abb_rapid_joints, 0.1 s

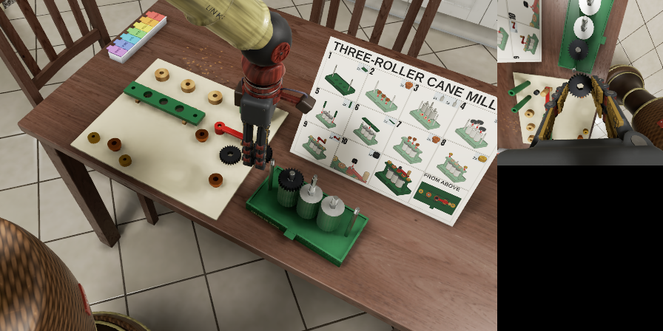R joints -9 25 25 90 0 40 -126, 621 98 189, 0 0 -100, -70 -71 0, 49. Torso joints 258. Camera 356 -373 898, 26 51 -82, 90 -44 1
MoveAbsJ [-9.3,24.7,24.9,89.6,0.2,40.4,-126.4], vmax, fine, tool0;
g_MoveTo 48.9;
Set_torso [257.9];

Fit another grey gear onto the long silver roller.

MoveAbsJ [-6.1,26.4,23.3,86.4,0.1,43.4,-119.1], vmax, fine, tool0;
g_MoveTo 43.2;
